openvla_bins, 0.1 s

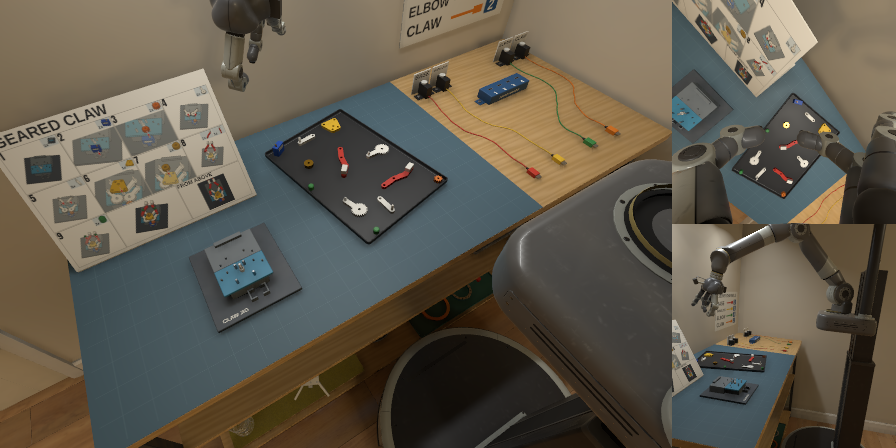R -167 -296 689, -13 44 89, 20 -86 46, 39, tips 0 -36 162, 30 121 160, 0 26 160, -30 121 160. Base. Camera 1474, -4 -60 -80

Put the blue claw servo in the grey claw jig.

127 107 131 128 126 144 63 128 128 128 128 128 128 128 128 128 128 128 128 128 128 128
